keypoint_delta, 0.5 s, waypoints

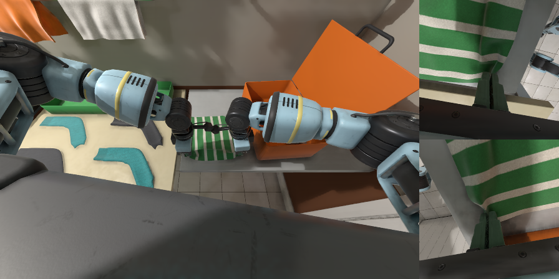R 123 500 265, 18 98 -6, -2 7 100, 2. L -85 500 260, 1 100 -6, 1 -6 -100, 2. Base. Head 9 57. Camera 1307, 0 84 54, 100 0 0

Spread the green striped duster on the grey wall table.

R496511490508500520508496512 L500510489500502522500498514 B500500500 E500500
